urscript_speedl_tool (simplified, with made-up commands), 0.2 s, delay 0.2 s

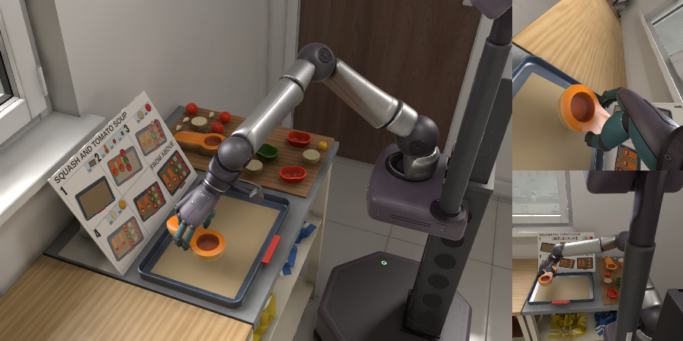R -139 988 966, -20 97 17, -62 1 -78, 53, tips 15 13 124, 24 83 125, 6 80 125, -10 42 56, -22 42 51. Base. Camera 1080, 1 63 78, 100 -1 0

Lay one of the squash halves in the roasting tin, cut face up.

speedl(in_tool([0.029, 0.036, 0.027, -0.09, 0.00, -0.26]), a=5)
rq_move(153)
set_thumb([0.000, 0.000, 0.000])
set_index([0.000, 0.000, 0.000])
set_middle([0.000, 0.000, 0.000])
set_ring([0.000, 0.000, 0.000])
set_little([0.000, 0.000, 0.000])
set_base([0.000, 0.000, 0.00])
